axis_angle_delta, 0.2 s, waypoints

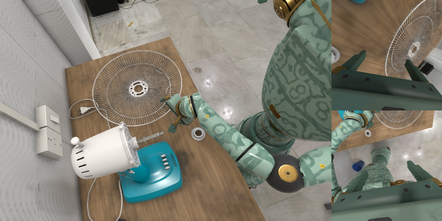R 284 -201 505, 0 0 -100, 0 -100 0, 110. L 517 -157 78, 22 -47 -85, 40 -76 52, 110. Camera 615 191 782, -9 -45 -89, -94 33 -7

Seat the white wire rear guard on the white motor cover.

right position: 0.0 0.0 0.0
left position: 0.4 -1.6 -2.4; gripper: 7.0
